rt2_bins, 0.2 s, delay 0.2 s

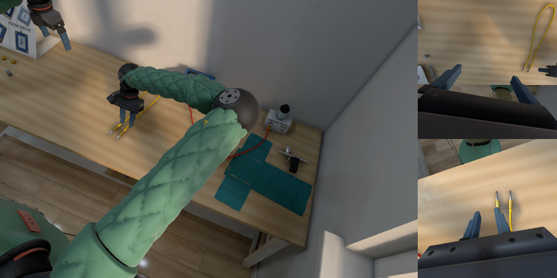R 609 138 84, -37 -7 -93, -18 98 -1, 30. L 627 464 306, 0 0 -100, 0 -100 0, 110. Base. Camera 211 -423 952, 51 24 -82, 56 -82 11

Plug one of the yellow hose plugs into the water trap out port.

0 126 131 128 128 130 123 185 128 128 128 128 128 128 0 128 128 128
